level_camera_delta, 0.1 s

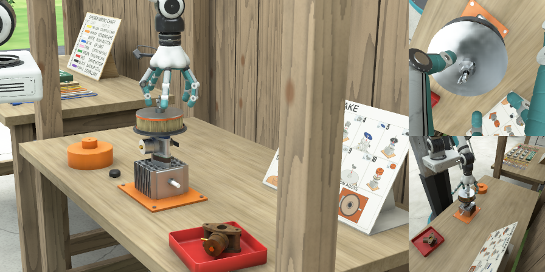R -90 387 1687, 0 100 0, 97 0 23, 99, tips 0 -58 147, 112 -36 129, 34 46 147, -34 47 146, -113 -37 129. Base. Camera 1395, 0 28 96, 100 0 0

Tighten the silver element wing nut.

R504498501500500500501t500500500i499500501m500500501r500501500l500500500 B500500500
